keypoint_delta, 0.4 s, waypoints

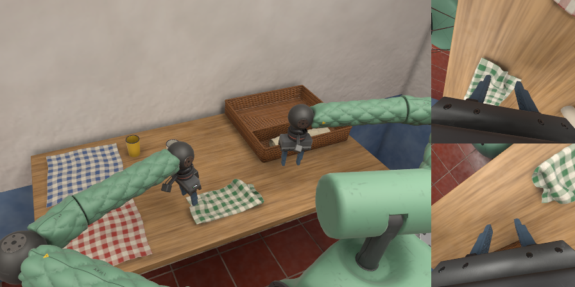R 319 896 1011, 0 100 0, -99 0 -10, 48. L -59 936 856, 12 99 7, -63 2 78, 52. Base. Camera 1019, 2 63 78, 100 -4 0

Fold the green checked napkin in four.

R525500515499501506501500491 L514494507466501471486502505 B500500500
